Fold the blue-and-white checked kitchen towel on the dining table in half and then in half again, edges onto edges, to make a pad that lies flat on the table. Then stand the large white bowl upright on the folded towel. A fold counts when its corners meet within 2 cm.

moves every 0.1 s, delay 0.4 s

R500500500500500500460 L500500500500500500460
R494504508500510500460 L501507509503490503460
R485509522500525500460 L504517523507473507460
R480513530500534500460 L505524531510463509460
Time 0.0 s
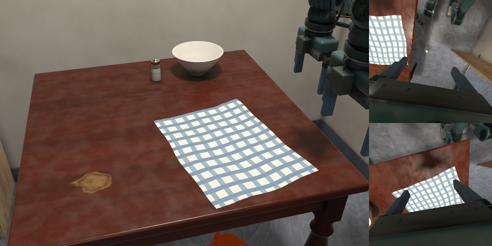C535 R577619471501600500525500403110e627589522 L568599387500600499524499403110e604554322

R480515531500537500460 L505525532512461509460
R480515529500537500460 L505526531514461507460
R480515528500537500460 L505527530516462506462
R481516528500536500468 L505527529518463505500
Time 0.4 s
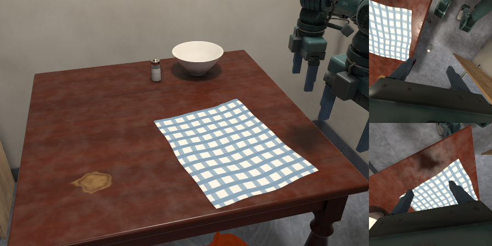C535 R572622477501600500500500400085e628590522 L569604394492600505549509413081e604554322

R481516528500537501500 L505527529520463504500
R481516528500537501500 L505527530521463503500
R481516528500536500500 L505527530523464502500
R481517528500537500500 L504527529525465500500
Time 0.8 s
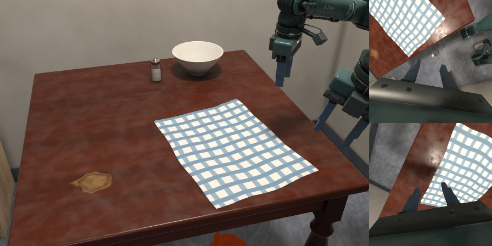C535 R563629490501600500446501416049e630591522 L571616408474595517585531458045e603555324

R481517528500537500500 L504527528526466499500
R481516527500536500500 L504528528527468499500
R481517527500535500500 L505528529528470498500
R481518525500531500500 L504527527525474497500
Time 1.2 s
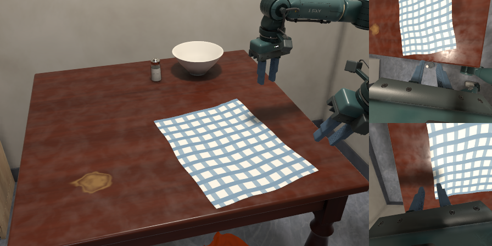C535 R554637505501600500406500465030e628590522 L574630422456585531589536527030e601559334

R483520523500525500500 L503527525521480498500
R485524521500517500500e480485493 L503528523515486499500e500526510
R487526518500508500500e478482490 L503528520508493499500e502529520
R490519513500504501500 L502521514503497500500
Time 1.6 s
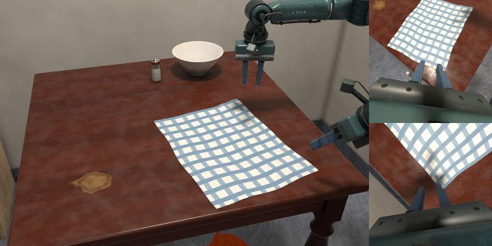C535 R546645517501600500401501517030e621586520 L576642435444572540568513573030e597576343

R495507507 L501509506501499500500
hold
hold
R500502500 L500501499
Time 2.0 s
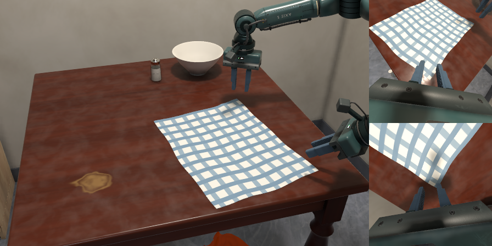C535 R541654525500600500406500534030e614580517 L578653443439567542557500582030e597587350

R499509503500499499500 L501508499
R497516505e486493492 L501515499500499500500
R496518505500499500500e484492491 L501517500
R497515504500499500500e487496492 L502516500e502515501
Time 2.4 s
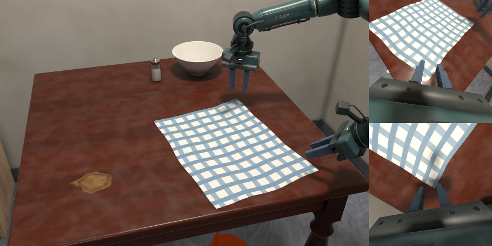C535 R540655526500600500406500534030e613579516 L578653444439567542557500582030e598590351

R499514503e490499494 L501514500e502517500
R499512501e493499495 L500512499
R500507501 L501508500
hold
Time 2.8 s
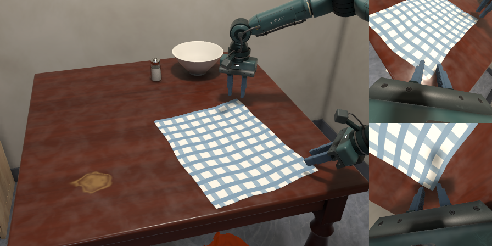C535 R539661528500600500406500533030e608577514 L578659444439567542556500583030e598593352

R500500500 L500500500
hold
hold
hold
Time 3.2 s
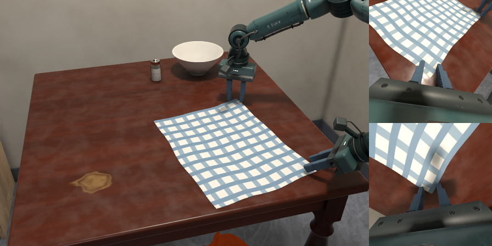C535 R538665528500600500405500532030e604577512 L578664444439567542556500583030e599598352

R500501500
R500502500 L499501501
R500503500 L498502501
R500503500 L499502501
R500503500 L498502501
R500503500 L498502501
R500503500 L498502501
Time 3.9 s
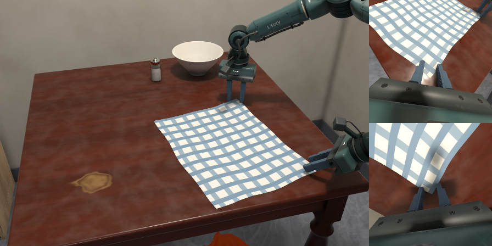C535 R539666528501600500405500532030e604577512 L578664444439567542556500583030e599598352

L499502502
L499502501
hold
hold
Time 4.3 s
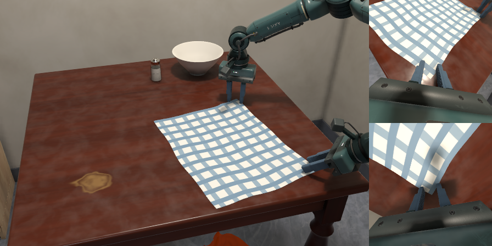C535 R538667528500600500405500532030e604577511 L577665444439567542556500583030e599599352

L499502500
R500504500 L498502501
hold
R501503500
L499503500
hold
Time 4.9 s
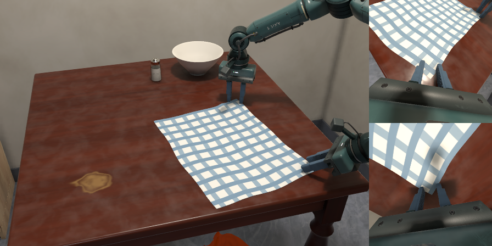C535 R538667528500600500405500532030e603578511 L577665445438567542556500583030e599599353

L499503500
hold
hold
R501504500499500499497 L498503500499500500497
R501504499 L498503501
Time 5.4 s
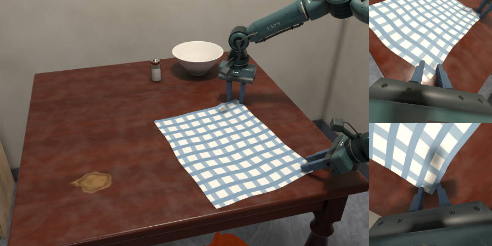C535 R538667528500600500405500532030e604577511 L577665445438566542556500583030e599599353

R502503499500500499497 L498503502500500499497
R502504498
R502504498500500500497 L498503501500500499497
hold
R503503498499500499497 L499503502499499500497
R503504498
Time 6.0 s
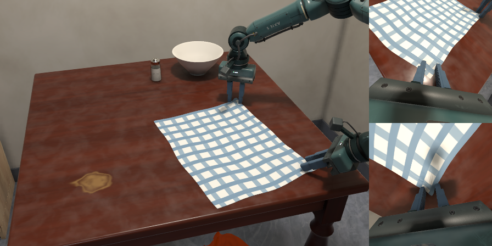C535 R538667528500600500405500532025e603577511 L577665445438566542557500582024e599599353

R502504499500500499497 L499503502500500499497
hold
R501504499500500499497 L499503500500500499497
hold
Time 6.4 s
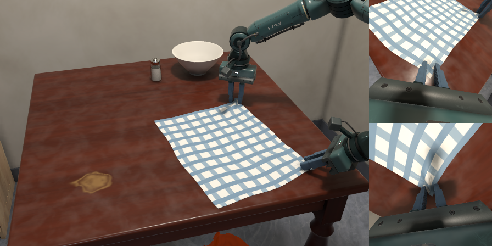C535 R539667527500600500405500532019e604577512 L576665446438566542556500583018e600600354

R502504500500500500497 L499504500499500500497
hold
R502503500499500499497 L499504500500500499497
hold
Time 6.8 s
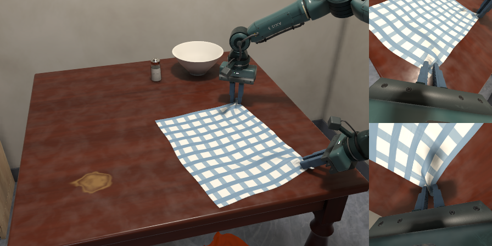C535 R539667527500600500405500532014e604577512 L576665446438567542556500583012e600600354

R501503501500501499497 L499504499499500499497
hold
hold
L500504499500500499506e502515495
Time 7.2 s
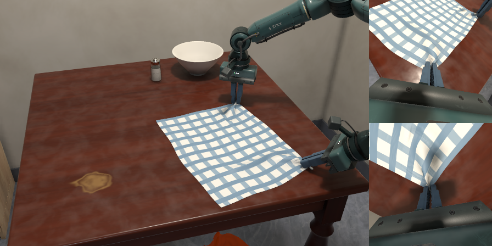C535 R539667527500600500405500532005e605577512 L576665447438566542556500583002e600601354

Le502515495
R501503501500500500506
R501497501 L500497500
R501485500 L500485500
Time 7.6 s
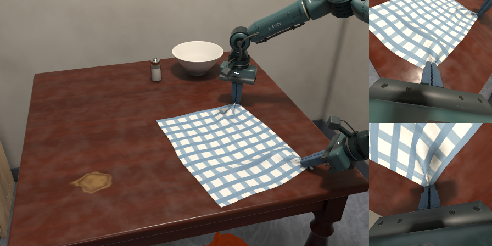C535 R539667527500600500405500533002e604577512 L576665447438566542557500582001e600603353

R500473499 L498473499
R500467498 L497467496500501499500
R501464496500502499500 L494463493501503498500
R502459494500503499500 L492457490502505497500
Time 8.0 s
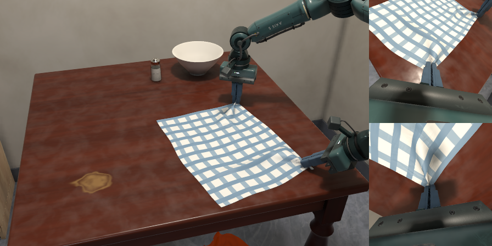C535 R539666527500600500405500533003e605577512 L576664447439567542557500582002e600604352

R502454493501504500500 L490453487503507497500e494470471
R502450492501505500500 L487450484503508497500
R504451492501505500500 L488451485502507497500
R505451493501505501500 L490450487501506498500
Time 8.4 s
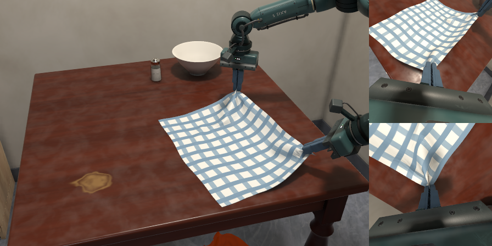C535 R539652526500600500406500534003e610574515 L574650445441568544558498581002e597596348

R506452495502505502500 L494451490500504500500
R506451496503504502500 L496451492499503502500e504470489
R507452496504503502500 L497451493499502503500e505470494
R508452497504503503500 L498451494498501503500e506471495
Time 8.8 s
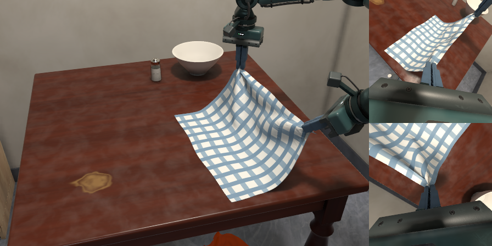C535 R541628522499600501409499542003e617571517 L569626438450569553567492574002e596580332

R506458497504503503500 L497457494498501503500
R502467497503502503500 L495467494498501503500
R495481496502501502500 L490481494499501502500
R488498495501501501500 L485498494
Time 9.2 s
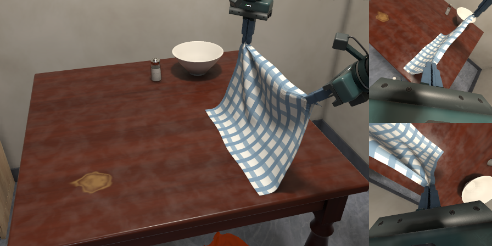C535 R543609521496600505412494547003e620567517 L567607434450568554570495571002e597571329

R481511494500501501500 L478511493
R474519494500501502500 L473519492
R469522493 L469522491
R466522492499500502500 L465523490
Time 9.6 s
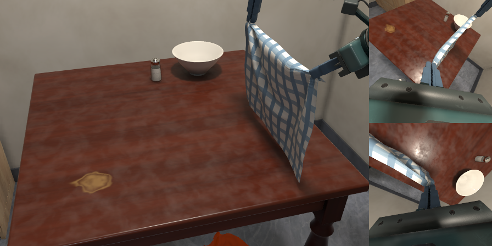C535 R544594519492599510414488549003e621560516 L565593432449568553571500570002e599563328

R463522492499500503500 L463523489
R463522492500500504500 L463523490499500501500
R464524492500501504500 L465524490
R467525493500501504500e474511485 L468525491500500501500
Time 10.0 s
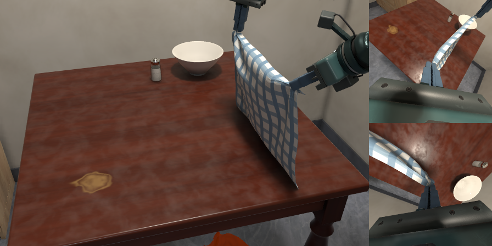C535 R533601516491599510414487550003e614556511 L554599429449568553572499570002e598569326

R472527495502500505500 L472527492500499502500
R476529496503500506500 L476529493
R478530496503500506500 L479531494500499502500
R479531497503500506500 L480532494500499503500
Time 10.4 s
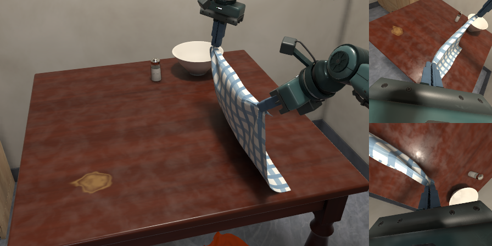C535 R517611512487599509415484550003e600556502 L537610424448568553572500570002e597577327

R480531497504501506500 L480533494499499503500
R480532497504501507500 L481532494499499503500
R484524498503500505500 L486524495
R493511500 L493512497
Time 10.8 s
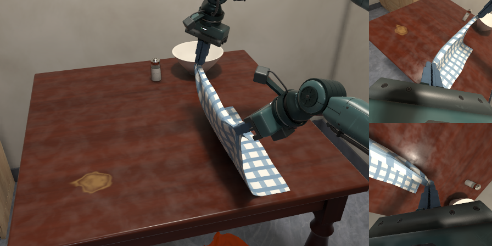C535 R505626508479597513416475549003e591562497 L525624421446566552571502570002e596588329

R499501501
hold
hold
hold
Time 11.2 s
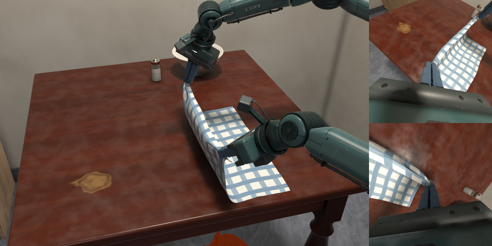C535 R498637506472595517418468548003e587566494 L518635420443564552570505571002e596593332

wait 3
R509506504 L511506501500499500500
R518513505499500498500 L522513503501499500500
R524515507497499495500 L528516505501499499500e501504488
R528514508496499491500 L530515507500500497500
